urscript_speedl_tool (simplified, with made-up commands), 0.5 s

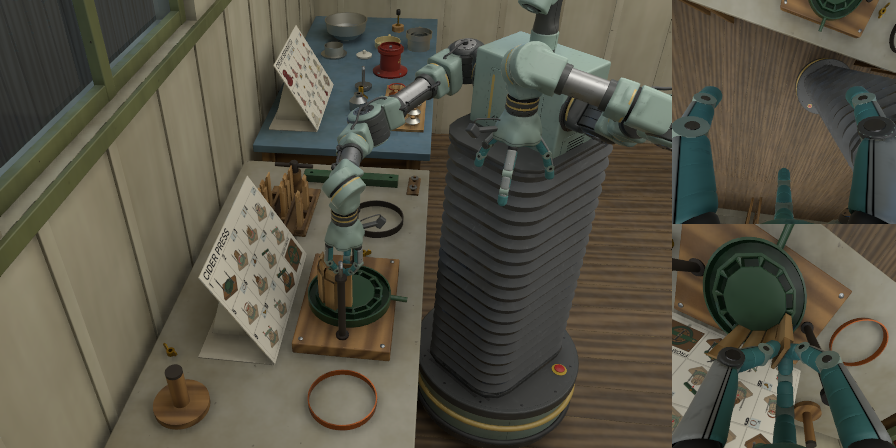R -2 1008 1179, 0 100 3, -16 3 -99, 2, tips 0 -13 146, 5 5 145, -5 5 144. L 334 715 1109, 0 100 0, -62 0 79, 142, tips 0 82 147, 71 -41 147, -71 -41 147. Base. Camera 1926, -1 60 80, 100 2 0

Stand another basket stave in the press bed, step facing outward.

right: speedl(in_tool([0.001, 0.001, 0.056, 0.00, 0.00, 0.00]), a=5)
right: rq_move(213)
right: set_thumb([0.000, 0.000, 0.000])
right: set_index([0.000, 0.000, 0.000])
right: set_middle([0.000, 0.000, 0.000])
left: speedl(in_tool([0.000, 0.000, 0.000, 0.00, 0.00, 0.00]), a=5)
left: rq_move(0)
left: set_thumb([0.000, 0.000, 0.000])
left: set_index([0.000, 0.000, 0.000])
left: set_middle([0.000, 0.000, 0.000])
set_base([0.000, 0.000, 0.000])
